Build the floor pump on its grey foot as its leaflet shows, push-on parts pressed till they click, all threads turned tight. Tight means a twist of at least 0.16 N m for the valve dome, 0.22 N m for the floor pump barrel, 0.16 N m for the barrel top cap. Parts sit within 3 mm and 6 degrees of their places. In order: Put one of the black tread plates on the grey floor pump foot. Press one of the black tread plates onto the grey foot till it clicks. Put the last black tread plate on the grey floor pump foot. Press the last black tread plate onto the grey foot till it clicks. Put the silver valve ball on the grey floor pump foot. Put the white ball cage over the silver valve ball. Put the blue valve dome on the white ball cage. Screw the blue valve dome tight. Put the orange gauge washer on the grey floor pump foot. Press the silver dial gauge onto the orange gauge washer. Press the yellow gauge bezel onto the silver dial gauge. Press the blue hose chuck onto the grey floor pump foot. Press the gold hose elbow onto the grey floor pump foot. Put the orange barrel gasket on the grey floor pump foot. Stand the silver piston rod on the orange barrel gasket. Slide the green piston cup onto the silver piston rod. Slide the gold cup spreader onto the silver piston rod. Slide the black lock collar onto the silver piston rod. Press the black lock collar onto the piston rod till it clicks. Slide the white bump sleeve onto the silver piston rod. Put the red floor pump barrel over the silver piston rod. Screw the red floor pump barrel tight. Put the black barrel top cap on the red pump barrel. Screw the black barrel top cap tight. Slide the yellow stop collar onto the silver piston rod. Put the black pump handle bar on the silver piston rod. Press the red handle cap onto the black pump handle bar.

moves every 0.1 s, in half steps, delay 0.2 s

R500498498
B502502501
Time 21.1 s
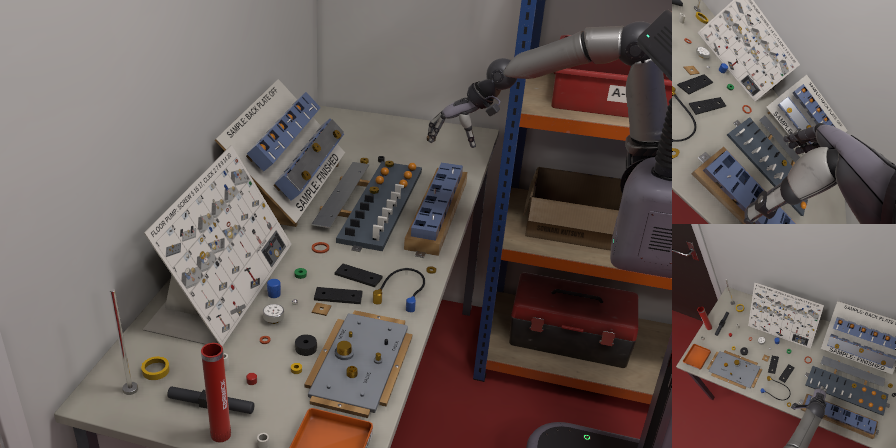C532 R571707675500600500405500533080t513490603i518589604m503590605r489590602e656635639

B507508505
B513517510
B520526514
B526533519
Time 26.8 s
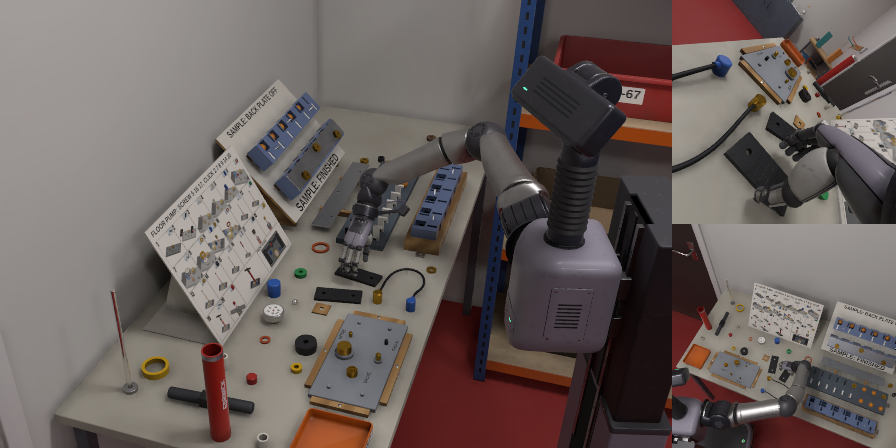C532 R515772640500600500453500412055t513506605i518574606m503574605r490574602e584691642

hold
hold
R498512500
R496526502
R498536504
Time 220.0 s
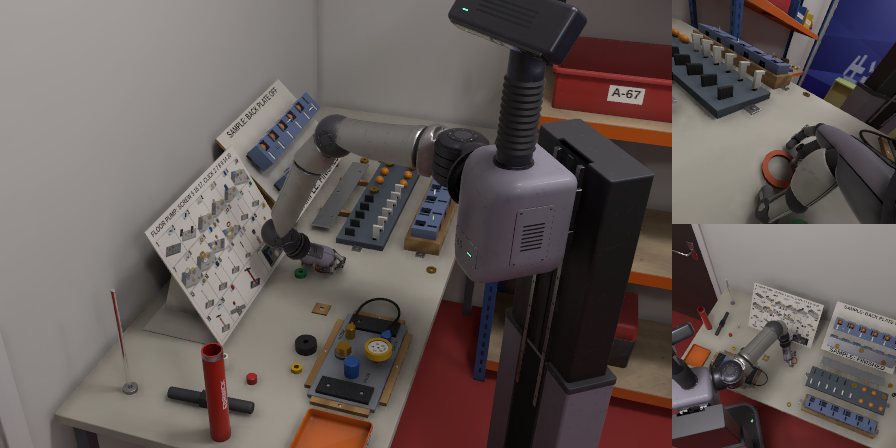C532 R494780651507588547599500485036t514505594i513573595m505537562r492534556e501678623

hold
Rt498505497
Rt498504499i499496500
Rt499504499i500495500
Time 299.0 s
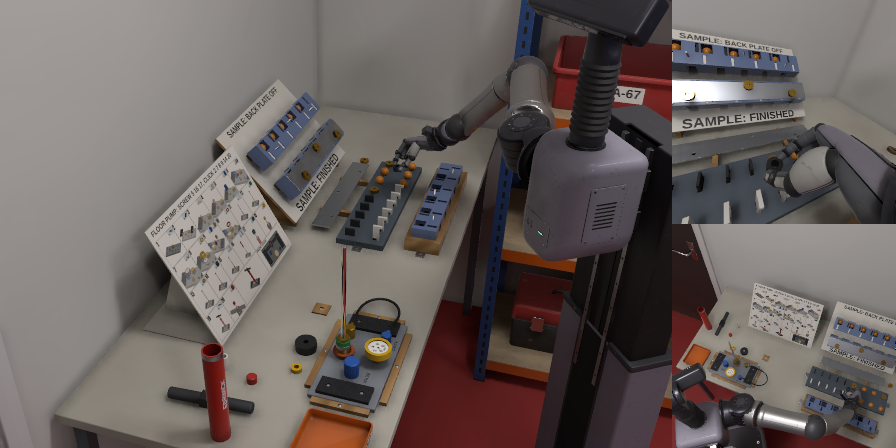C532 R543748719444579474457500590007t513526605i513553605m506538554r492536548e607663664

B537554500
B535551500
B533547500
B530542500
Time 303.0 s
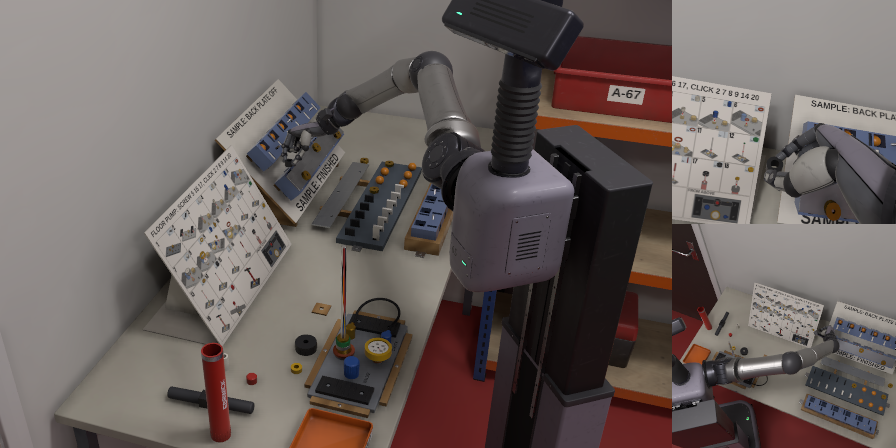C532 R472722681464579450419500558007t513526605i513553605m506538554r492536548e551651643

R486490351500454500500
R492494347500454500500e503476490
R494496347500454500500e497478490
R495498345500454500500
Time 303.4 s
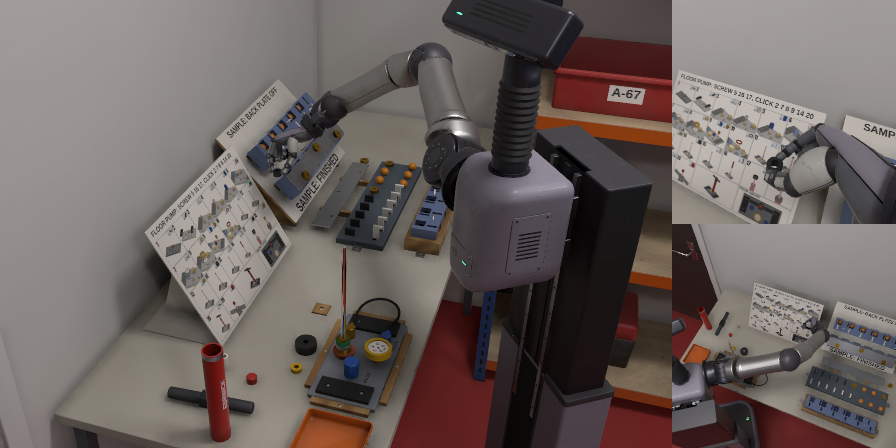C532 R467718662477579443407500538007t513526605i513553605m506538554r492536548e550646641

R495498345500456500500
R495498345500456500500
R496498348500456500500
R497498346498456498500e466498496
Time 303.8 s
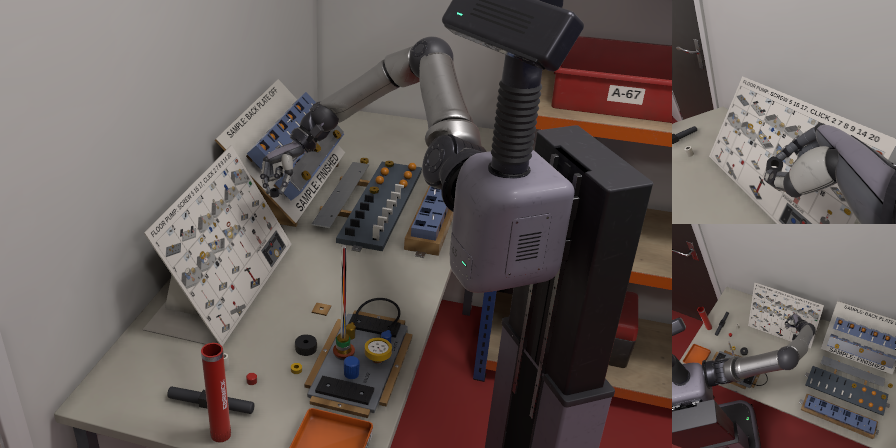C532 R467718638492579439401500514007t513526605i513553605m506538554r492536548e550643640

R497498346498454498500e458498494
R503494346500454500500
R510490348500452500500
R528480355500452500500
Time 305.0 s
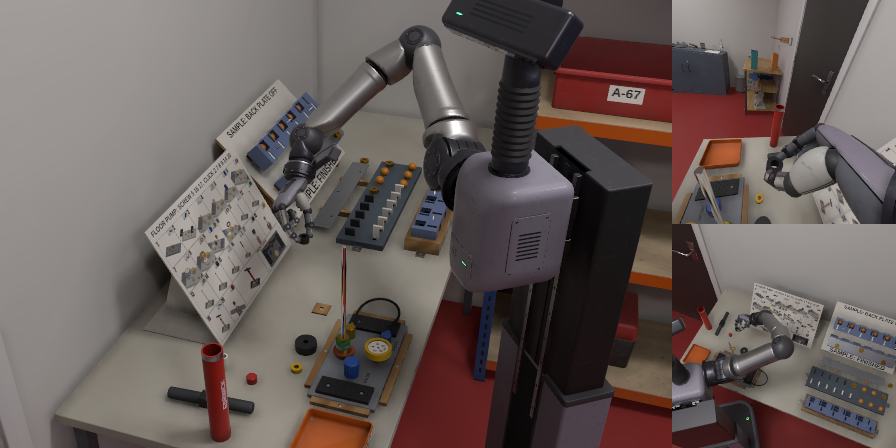C532 R486707574539579453422501438007t513526605i513553605m506538554r492536548e544634635

R557504477498480498500
R529518488
R512516493500494500500
hold
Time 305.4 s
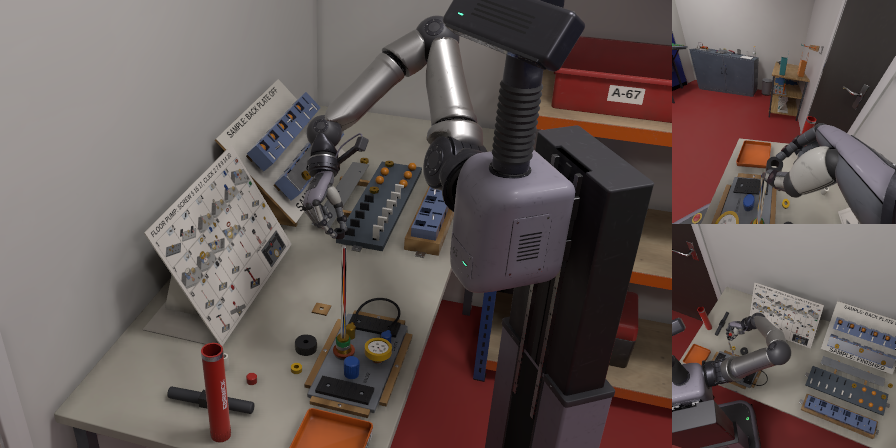C532 R501701568546579460434501425007t513526605i513553605m506538554r492536548e551630633

hold
hold
R500500498
hold
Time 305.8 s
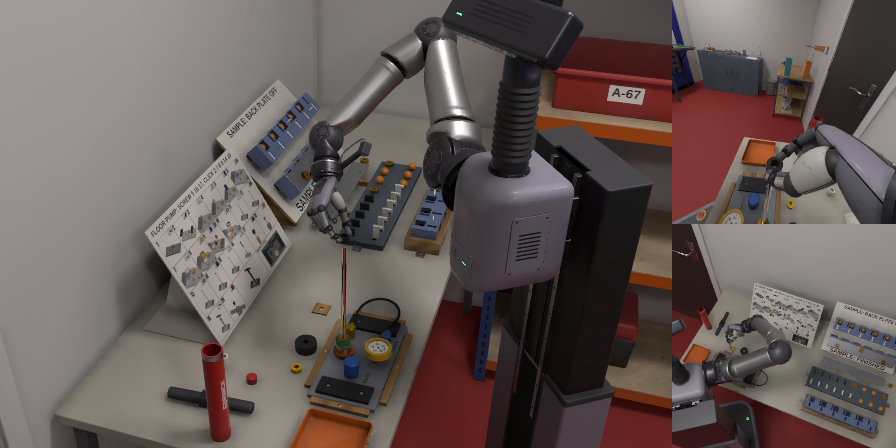C532 R503704568548579462436501423007t513526605i513553605m506538554r492536548e550630633

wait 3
R500500498
hold
hold
R498502496500500498500
R498502494
R498504494
hold
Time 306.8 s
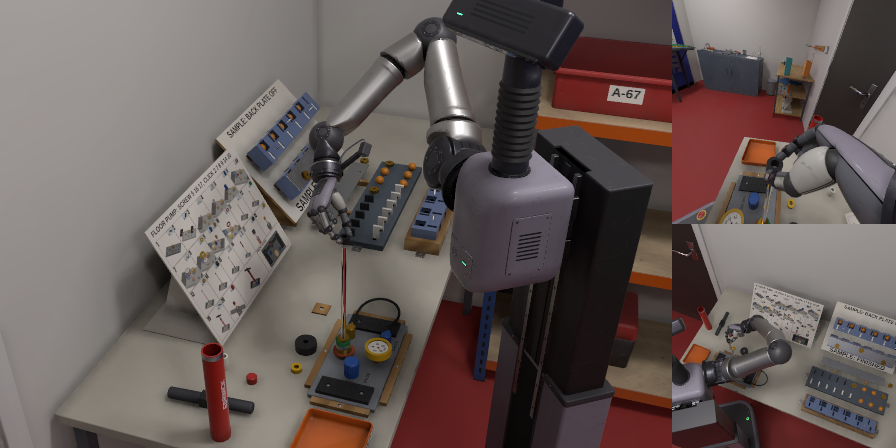C532 R503704568548579462436501423007t513526605i513553605m506538554r492536548e550631633

R498508496
R500510498
R500514498
R500514498
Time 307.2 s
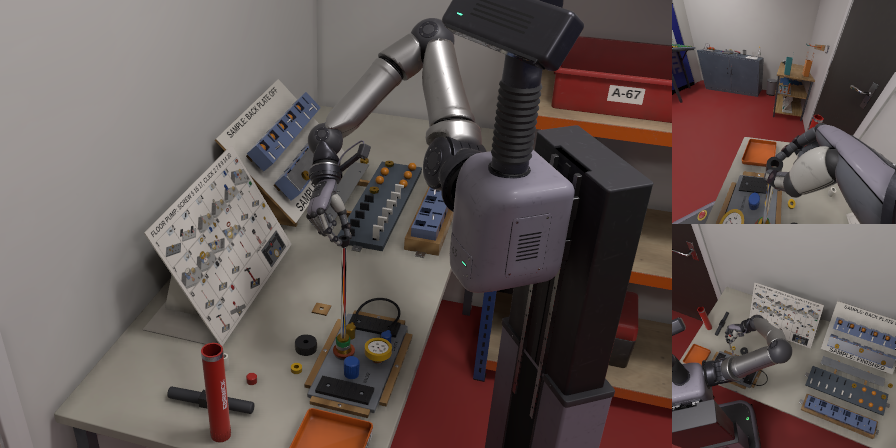C532 R503705567549579462436502423007t513526605i513553605m506538554r492536548e549631633

hold
R500508498
hold
hold
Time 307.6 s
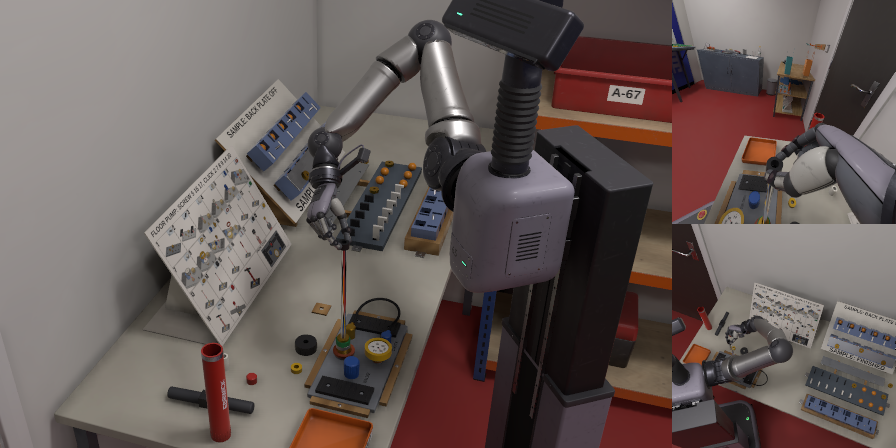C532 R503707567549579462436502423007t513526605i513553605m506538554r492536548e547632634

hold
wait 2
R500502498498500500500
R500512498
R500524498
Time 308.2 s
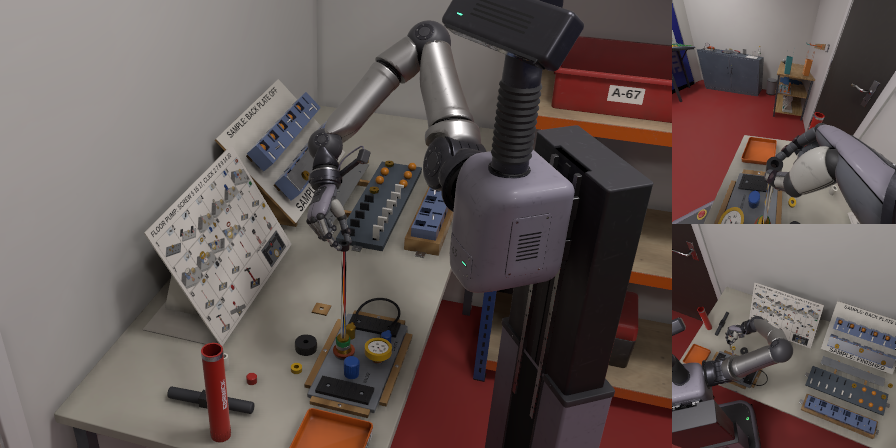C532 R503707567549579462436502423007t513526605i513553605m506538554r492536548e547633634

R500540498
R500556498
R500574498e459542516
R500592498e451554517
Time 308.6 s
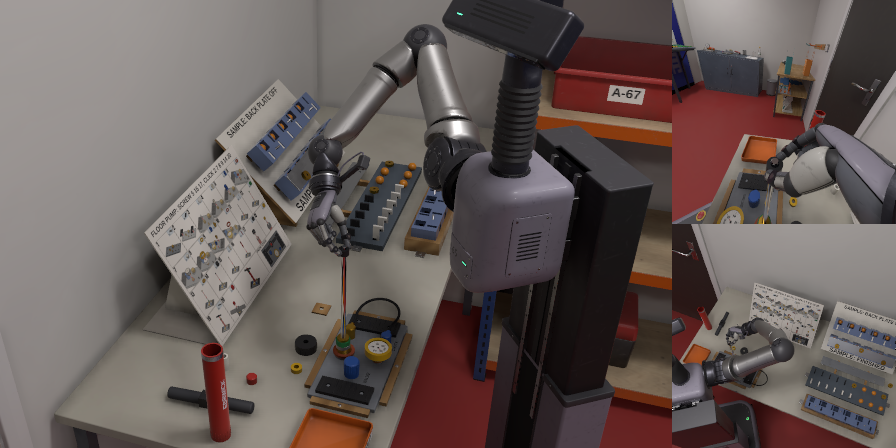C532 R503712567549578461436501423007t513526605i513553605m506538554r492536548e546635635

R500608498e453576523
R500618498e462602530
R502626498e472620531
R502626498e481624525
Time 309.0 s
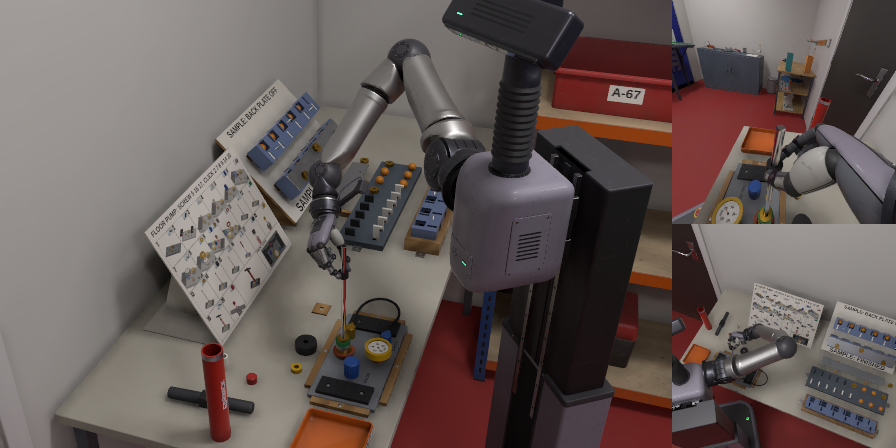C532 R503727567549578461436501423007t513526605i513553605m506538554r492536548e538643638

R502624498e483620515
R502616496
R502602496
R502586496
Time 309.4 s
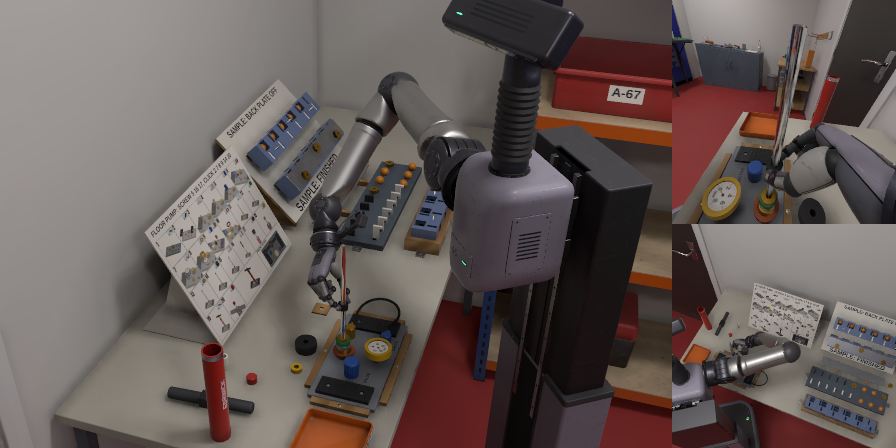C532 R503746567549578461436501423007t513526605i513554605m506538554r492536548e534663642

R500562498
R500542498
R500524498
R500514498
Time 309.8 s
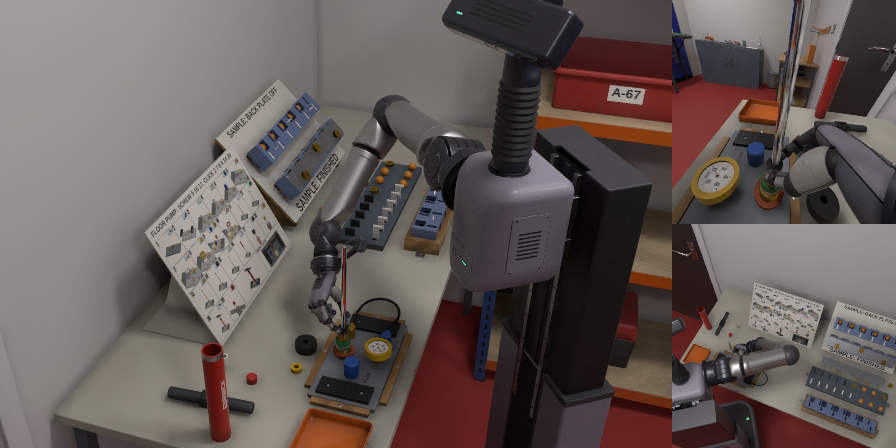C532 R503759567549578461436501423007t513526605i513554605m506538554r492536548e532675642

hold
hold
hold
Rt501506498i500495499
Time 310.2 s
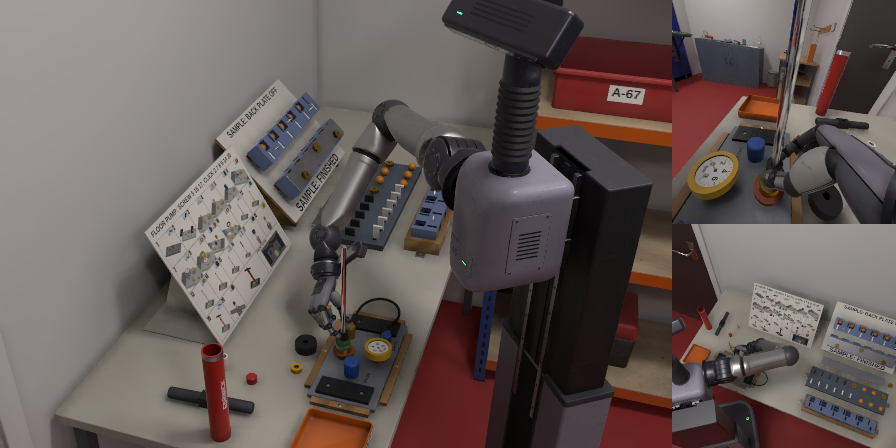C532 R503762567549578461436501423007t513526605i513553605m506538554r492536548e532678642

Rt500502500i500498500
Rt500499500i500501500
Rt500498500i501502500
Rt500497500i500503500
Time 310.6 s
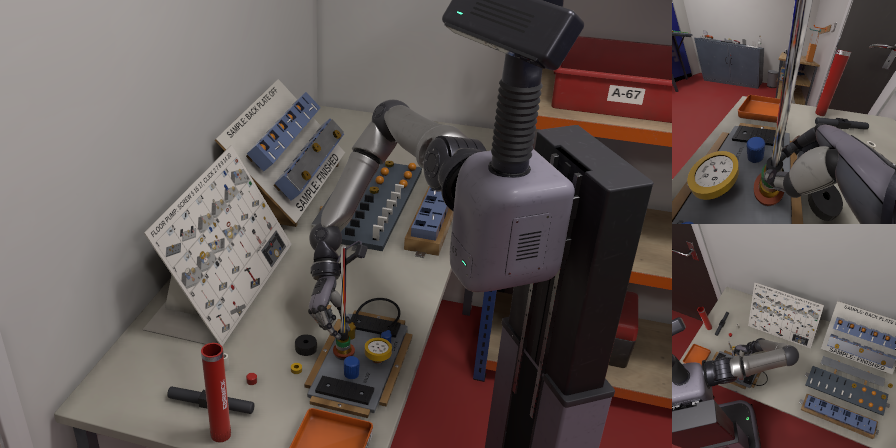C532 R503762567549578461436501423007t514526604i513554605m506538554r492536548e532678642

Rt500496500i500504500
Rt500494500i500505500m500499504r500499503
Rm500500505r500499505
Ri500502500m500500505
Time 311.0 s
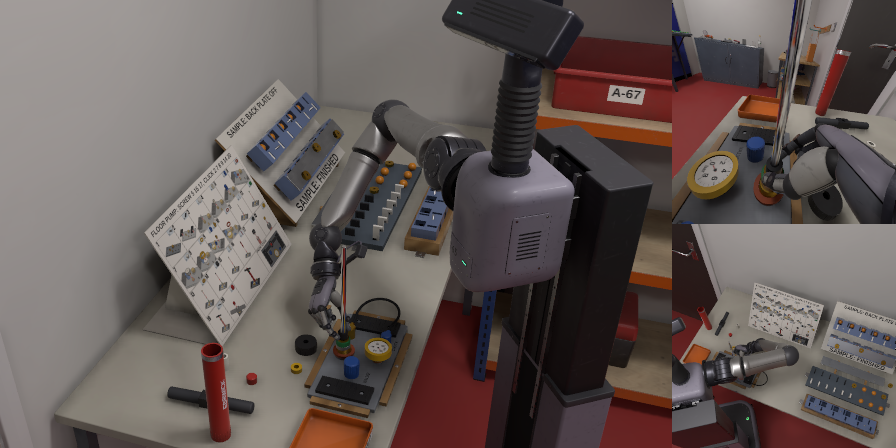C532 R503762567549578461436501423012t513522605i513557605m506538554r492536548e532678642

Rt499499500m500500504r500499504
R502498498m500499503r500499503
R502492498
R502484498m500500501
R500482498
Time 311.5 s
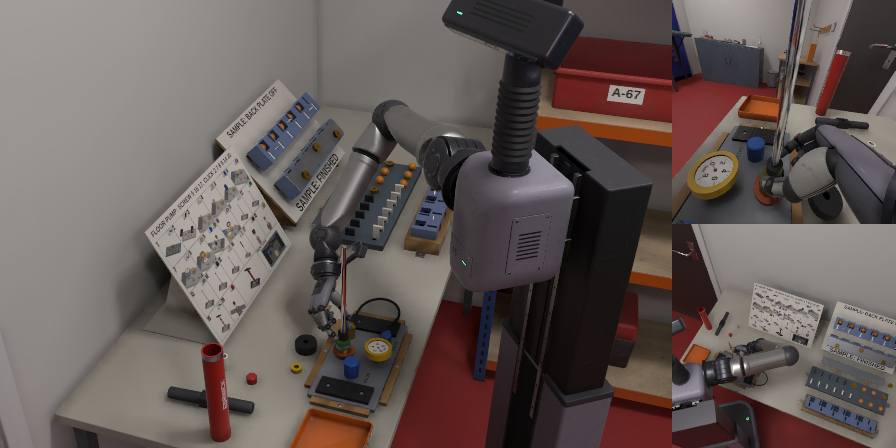C532 R503762567549578461436501423018t513518605i513561605m506537560r492534554e532678642

R500484498m500500501
R498488496
R498494492
hold
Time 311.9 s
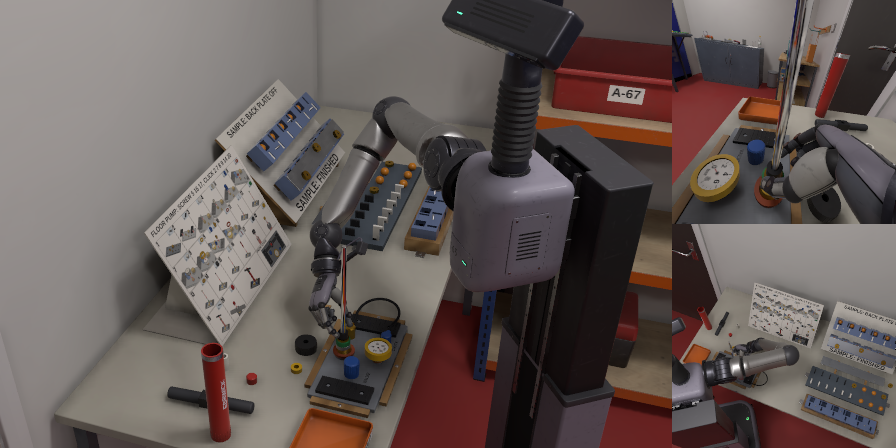C532 R503760567549578461436501423018t512518605i513561605m506537562r492533555e532676642

R498498494
hold
Rt500505500i499496500
Rt500506500i499495500
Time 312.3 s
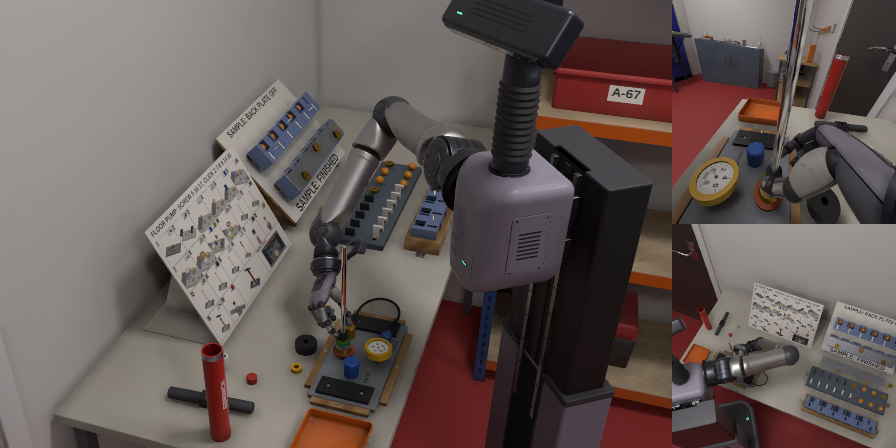C532 R503759567549578461436501423018t512518605i513561605m506536562r492533555e532676642

Rt500506500i500495500
Rt501505499i501495499
Rt501514496i502486496m500500498r500501498
Rt500504499i500496499m499500500r500501500
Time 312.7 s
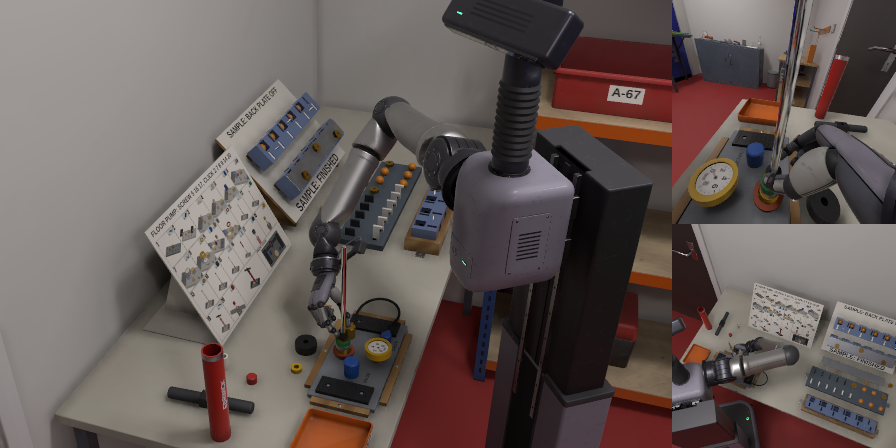C532 R502759566549578461436501423011t513523605i512557605m506536562r492533555e532676642

Rt501509497i501492497m500500498r500500499
R502504498t501505498i501495498m500500497r500500498
R502510498t501504499i501496499
R500514498t500502500i500497500m500500497r500500498
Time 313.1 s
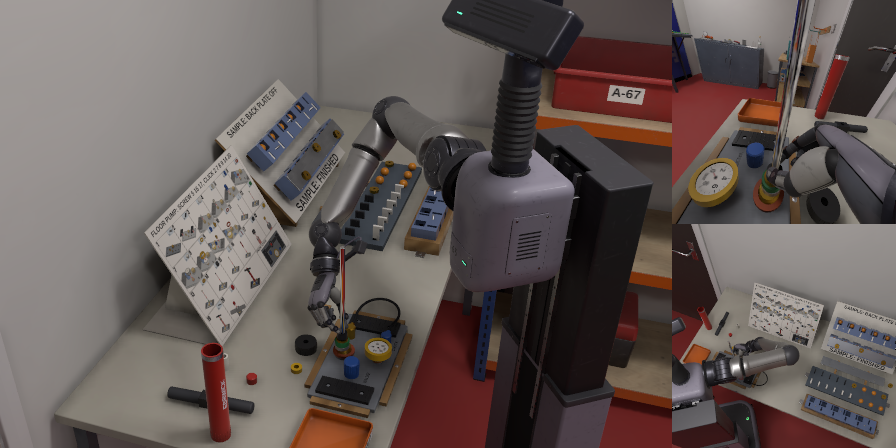C532 R502759566549578461436501423001t513530603i513549604m505536561r492534554e532676642

R500518498i500498500m500500497r500500498
R500522500t499502500i499500501r500500498
R502526500t499498501i499505502m500500498r500500498
R502528500t499497501i499506502m500500501r500501500
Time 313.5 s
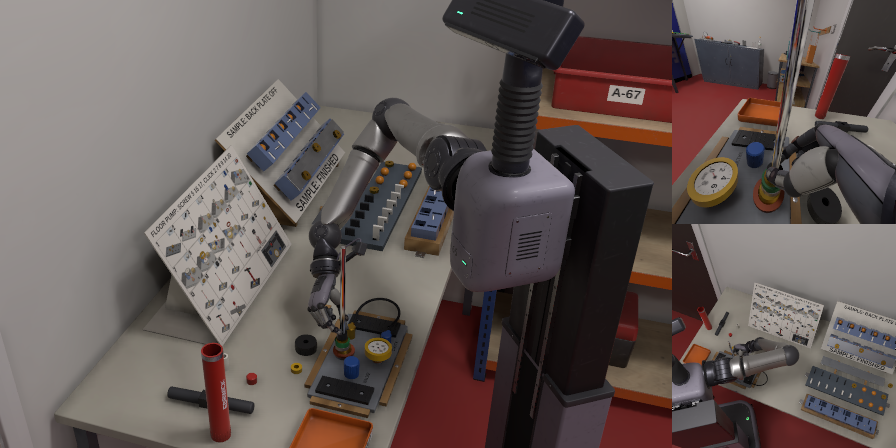C532 R502760566548578461436501423001t513528604i514547603m505536557r492534552e532677642

R504530502m500500503r500500502
R504530502m500500504r500500503
hold
R506520504
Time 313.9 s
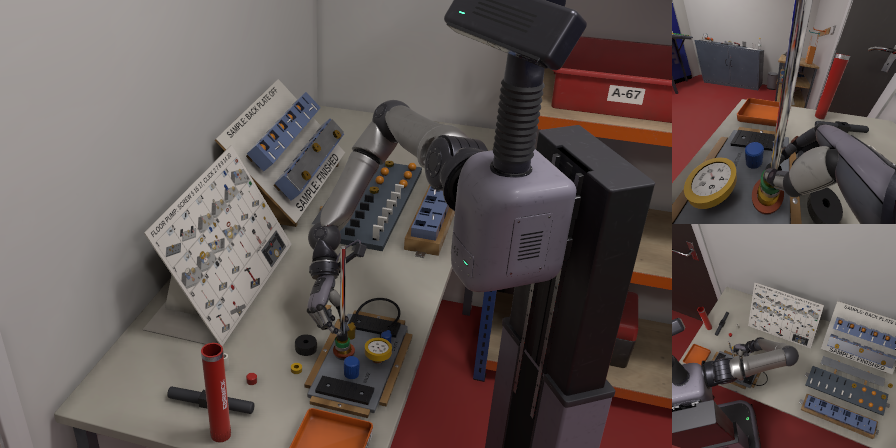C532 R502761566548578460436500423002t515526604i515546603m505536557r492535550e531679642

R506512504
R506504502m500500501r500500501
R504500502
R504498500
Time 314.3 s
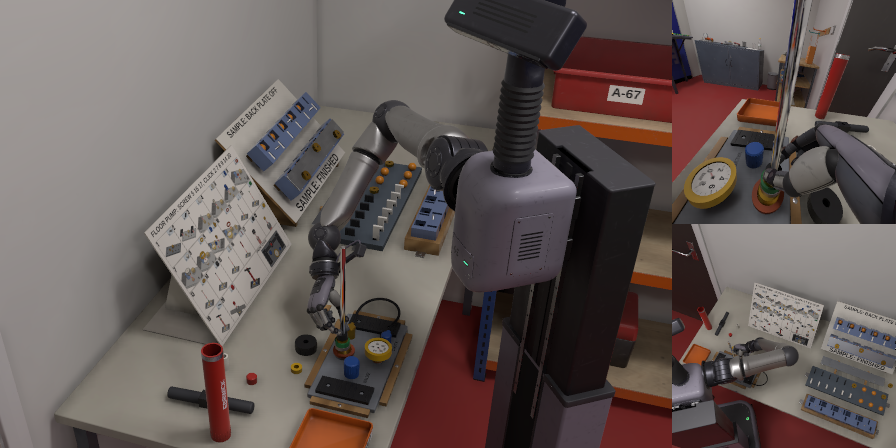C532 R502761566548578460436500423002t515526604i515546602m505536560r492534553e531678642

R502496500i498506502
Rt499498500i498507502m500500501r500499501
Rt500495500i499509501
Rt500493500i500509500m500500501r500500501
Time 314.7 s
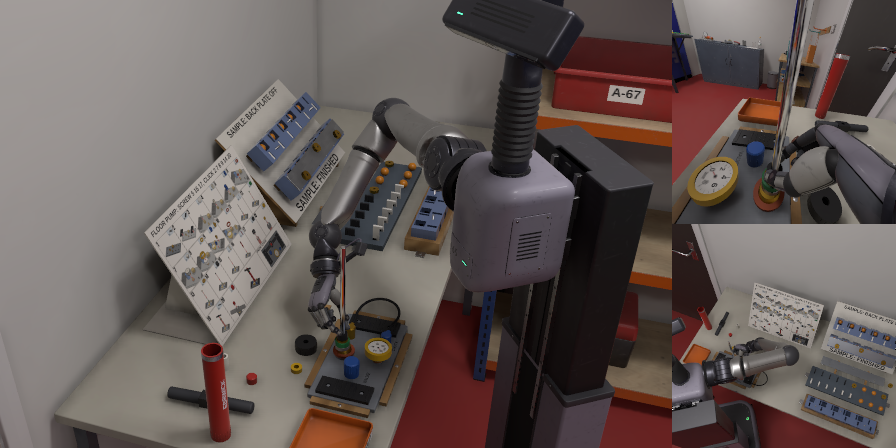C532 R503760566549578461436501423004t513525605i514549604m506536561r492534554e532677642

Rt500494500
hold
hold
hold
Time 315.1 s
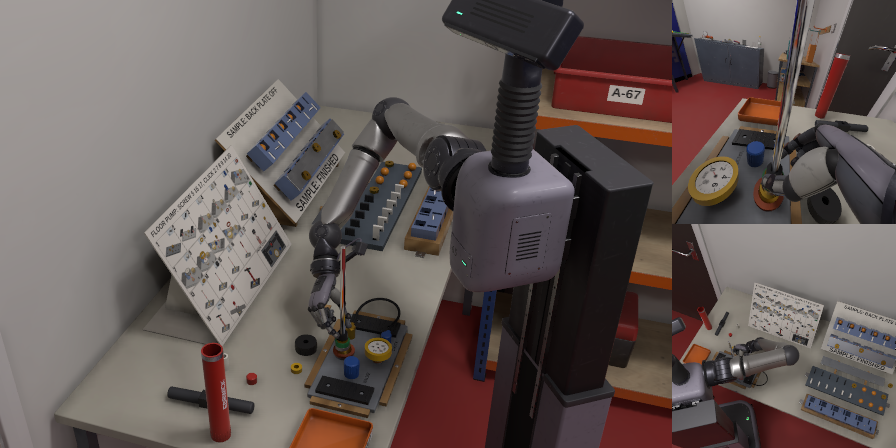C532 R503760566549578461436501423016t513519605i513560605m506536562r492534555e532677642

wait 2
Rt500498500i500501500
hold
R490492505
R473478521
R444462529500506500500t500495500i500506500
R416452527500514500500
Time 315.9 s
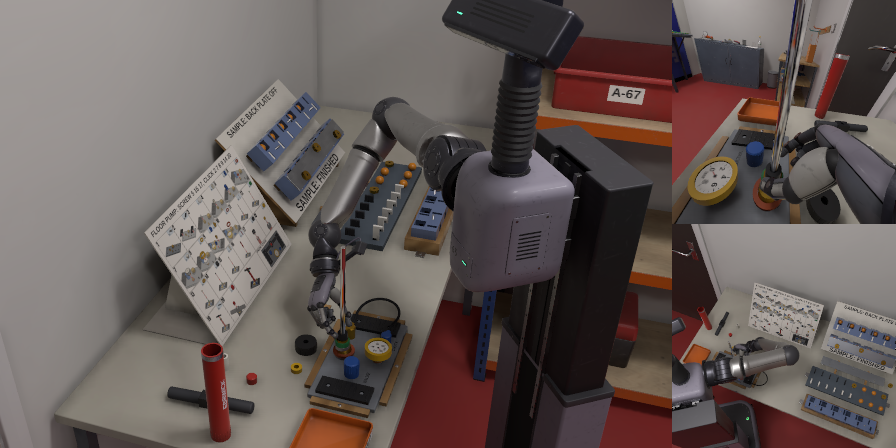C532 R502759567549578461436501423020t513516605i513562605m506536562r492534555e532677642

R393450512500526500500
R378452493500538500500t500498500
R369460479500546502500
R363472470500550502500
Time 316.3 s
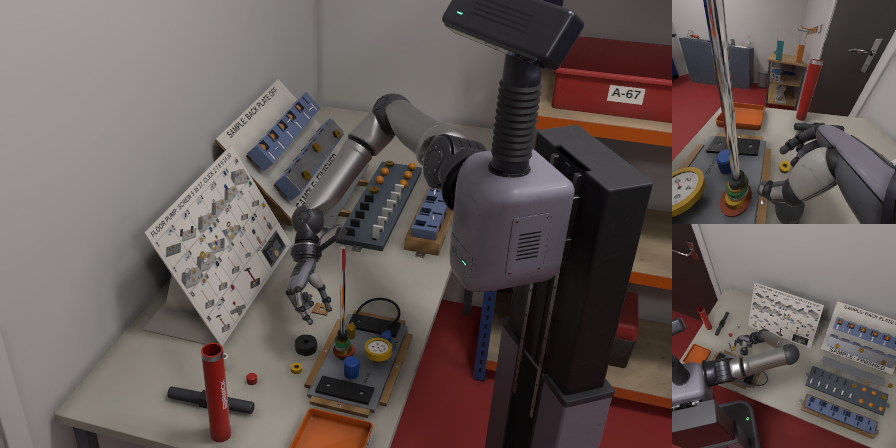C532 R489753571545578457430501429027t512512605i513568605m506536562r492534555e532675642

R362482466500554502500
R360490464500554502500e462560472
R364500464500554502500
R370512465500554502500
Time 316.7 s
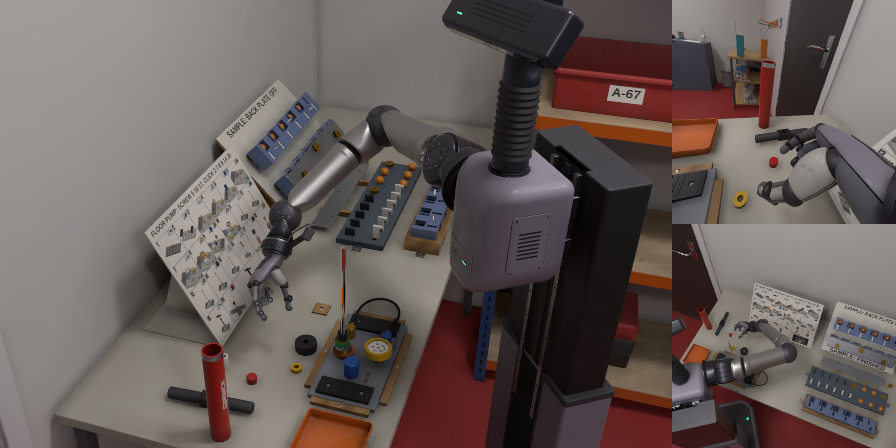C532 R469749567534578448415501447028t512511605i513568605m506536562r492534555e528680640

R392534470500552504500
R421564478502550504500
R455582485500538504500
R478582491500524502500
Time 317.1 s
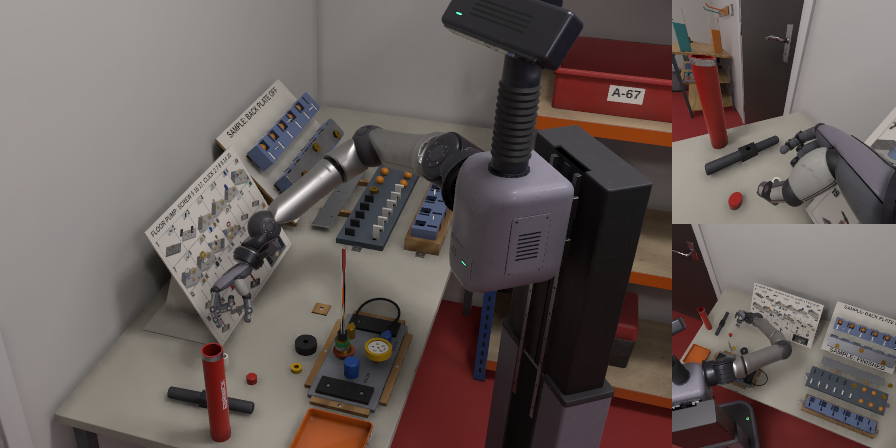C532 R446751561515579440403501477028t512511605i513568605m506536562r492534555e520689634

R494568496
R498544498
hold
hold
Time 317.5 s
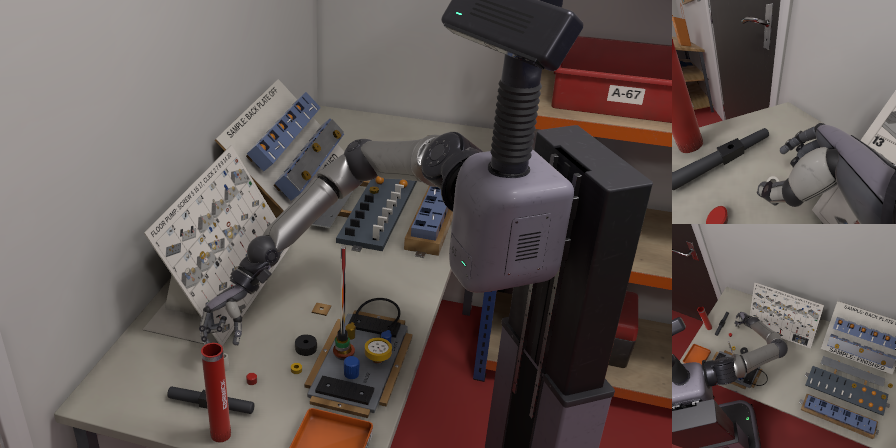C532 R442762560506579438401500490028t512511605i513568605m506536562r492534555e516695629

R502502498
hold
hold
hold
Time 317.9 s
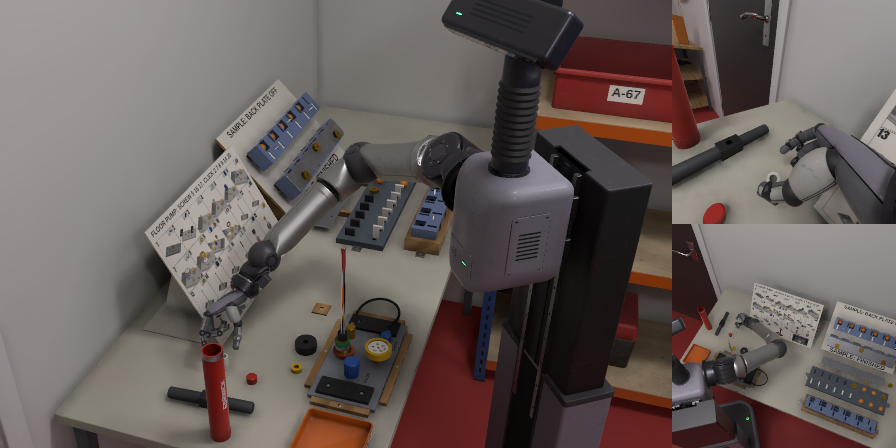C532 R441765560506579439400500491028t512511605i513568605m506536562r492534555e516696628

hold
hold
hold
R502498498
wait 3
R502516500t500506500i499495500e504514496
R504534502
R504548500i500495500
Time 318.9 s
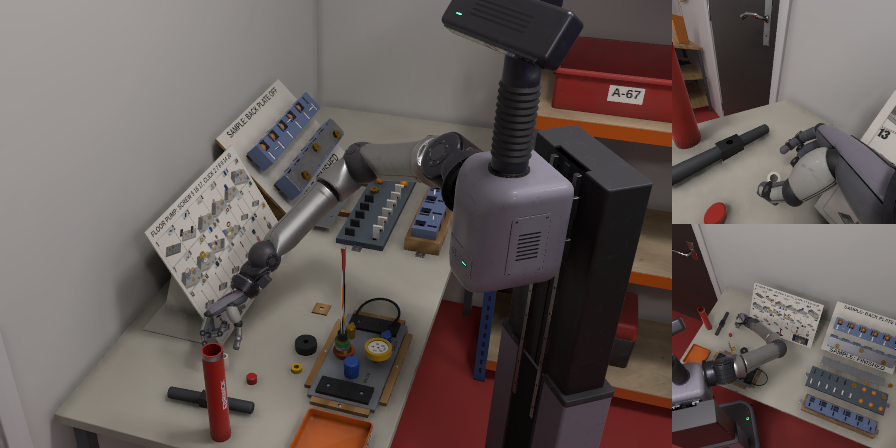C532 R442765560506579439400500491028t512511605i513568605m506536562r492534555e516696628

R502548500t500503499
R500536500t501507498i501493499m500500498r500500498
R500520498t500501500i500499500m500500501r500500501
Rt500498500r500500501
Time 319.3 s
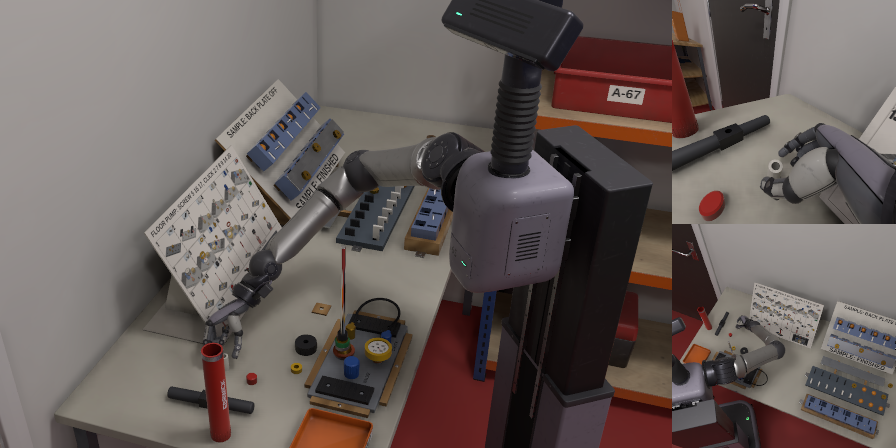C532 R442772560506579439400500490019t513518604i513562605m506536562r492534555e516700626

R502502498
hold
Rt500503500i500497500
Ri500496500
Rt500504500i500496500
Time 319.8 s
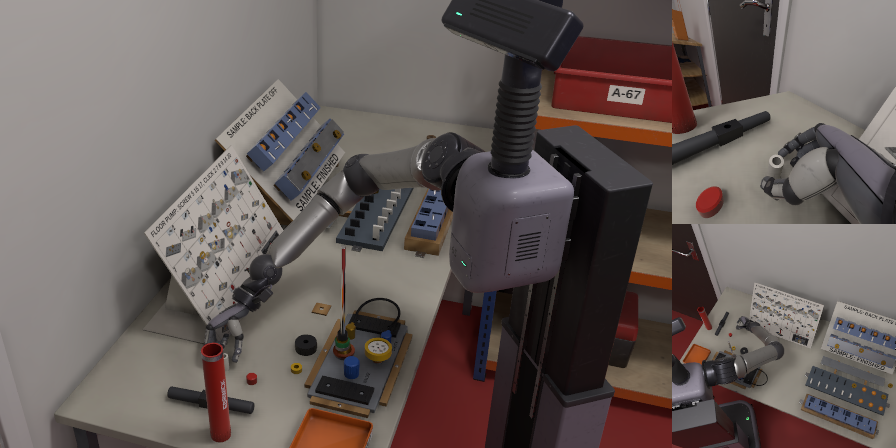C532 R442774560506579439400500491019t513517604i513561605m506536563r492534556e516702625

Rt500503500i500496500
Rt500503500i500496500
Ri500496500
Rt500503500i500496500
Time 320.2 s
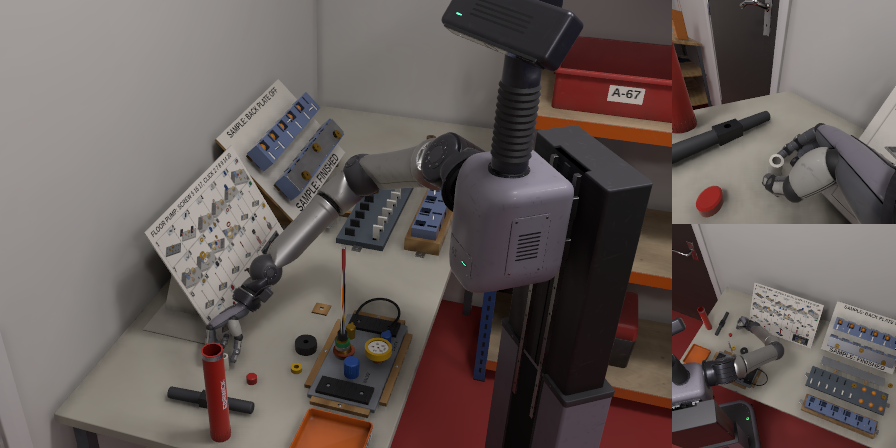C532 R442774560506579439400500491013t513521604i513558605m506536563r492534556e516702625

Ri500496500
Rt500503500i501495500
Rt499500500i500498499
Rt500505499i501495498m500500498r500500499
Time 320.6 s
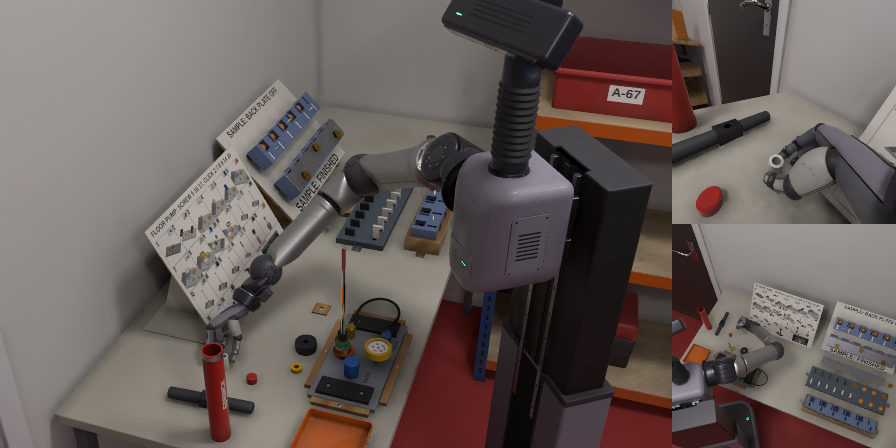C532 R442774560506579439400500491008t513524604i513553605m506536563r492534556e516702625

Rt501507498i501494498m500500497r500500497
hold
R502494498m500500497
R502486498t500506499m500500497r500500498
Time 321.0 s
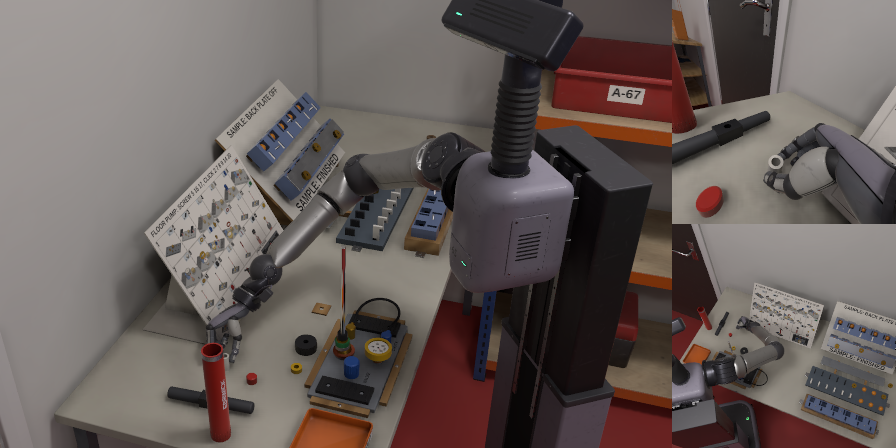C532 R442774560506579439400500491006t513524604i513551605m506537561r492534554e516702625

R500474498r500500498
R500464498i501494498m500500497r500500498
R502456498
R502454498m500500498r500500498
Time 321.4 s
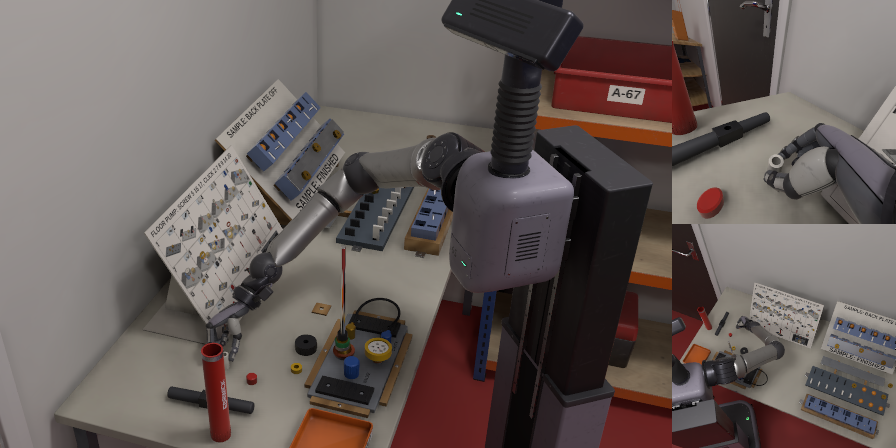C532 R442773560506579439400500491006t513525604i513551605m506537558r492534552e516701625

R502462498
R502476498t500507498m500501498r500501498
hold
hold
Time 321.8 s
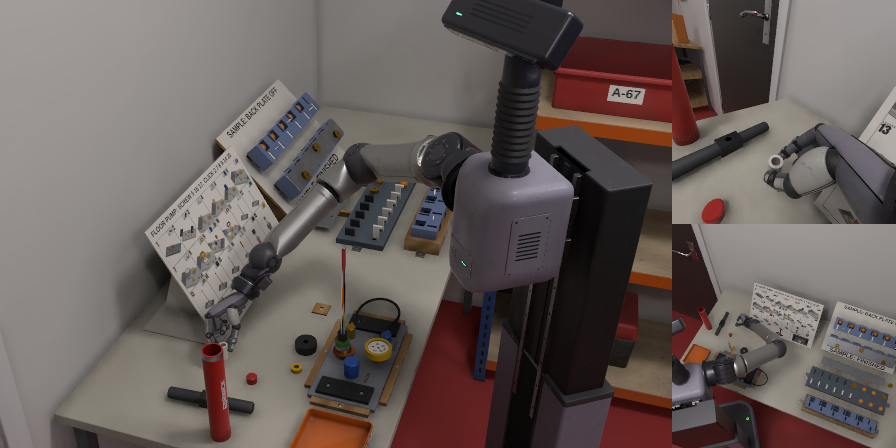C532 R442767561506579439400500491006t513525604i514551605m506537555r492534550e516697628

hold
hold
R518478499500494500500
R536458502500488500500
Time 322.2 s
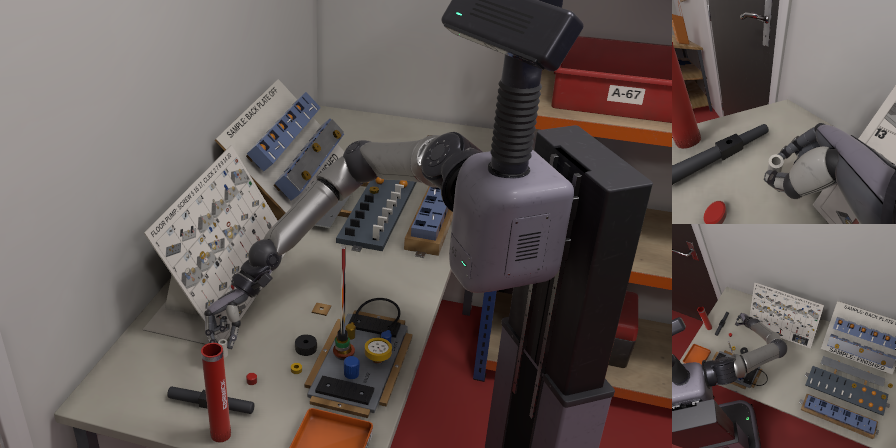C532 R442765561506579439400500491006t513525604i514551605m506538554r492535548e516696628

R558432503500478500500
R578412506502472500500
R590396505502466500500
R598388505502464498500
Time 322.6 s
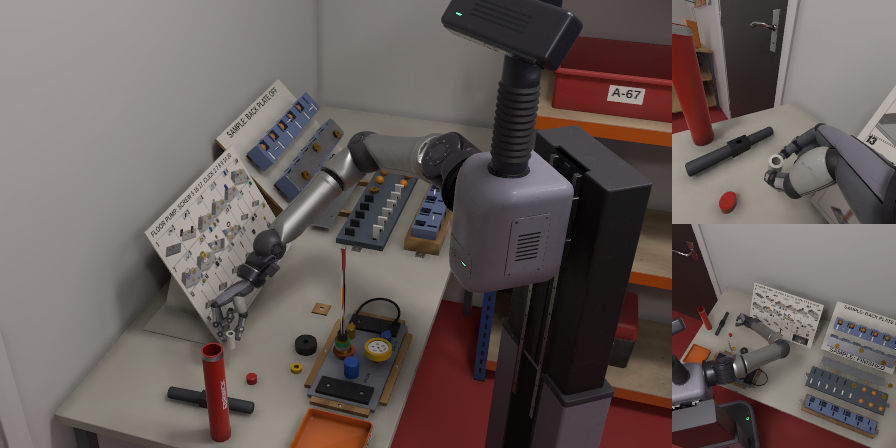C532 R447758561510579439401500484006t513525604i514551605m506538554r492535548e518692632

R602384506500462498500
R602382506500460498500
R604384506500460498500
R602382506500460498500e567416522
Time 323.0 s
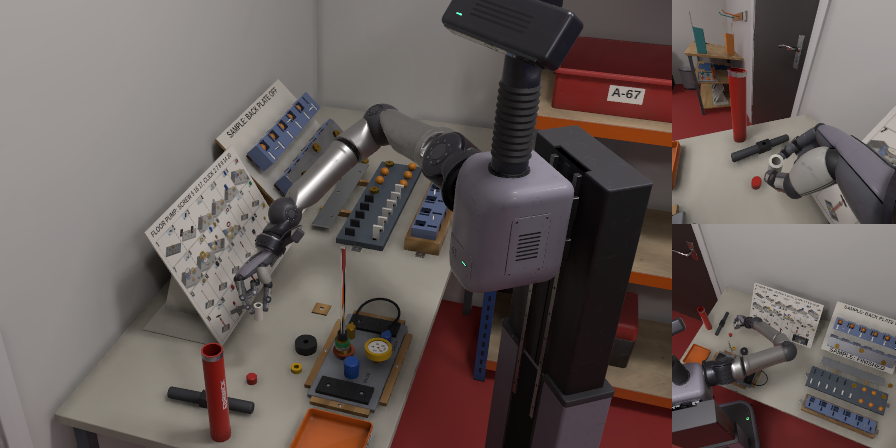C532 R463741563521580443406501466006t513525604i514551605m506538554r492535548e526679639

R602382506500460498500e567418516
R602384506500460498500
R602384504500460498500
R602384506500462498500
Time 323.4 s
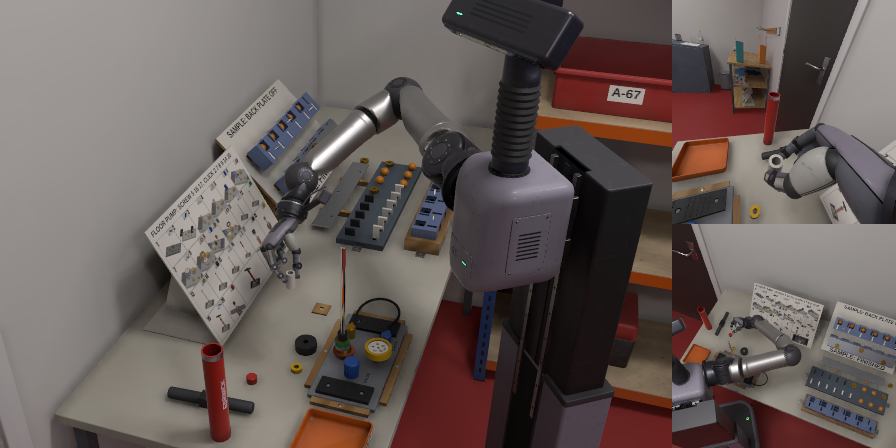C532 R477725565532580449414501449006t513525604i514551605m506538554r492535548e537666644

R600386506500462496500t501506499i500494499
R594396505500464498500
R574436504500472498500
R550478503500480498500
